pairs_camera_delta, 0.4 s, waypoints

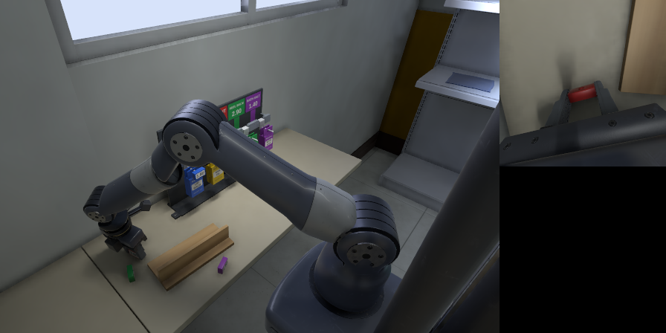R -329 244 872, 6 70 71, 89 29 -36, 40. Base. Camera 737, 2 -80 -59

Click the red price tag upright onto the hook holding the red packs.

position x=+0 y=-3 z=-2 rotation rx=-0.3 ry=-0.1 rz=-0.2 grip=-40 | base forward=+0 left=+0 turn_left=+0.0
